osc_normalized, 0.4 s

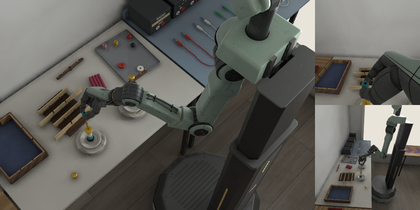R 453 358 256, 12 56 -82, 97 -23 -1, 6, tips 21 38 148, 21 73 150, 8 54 76, -14 52 67. Base. Camera -325 785 1726, 35 -38 -85, -71 -70 2

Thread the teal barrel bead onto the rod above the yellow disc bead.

[-0.002, 0.003, -0.096, 0.000, 0.000, 0.000, 1.00, 0.000, 0.000, 0.000, 0.000, 0.000, 0.000, 0.000, 0.000, 0.000, 0.000, 0.000, 0.000, 0.000, 0.000, 0.000]
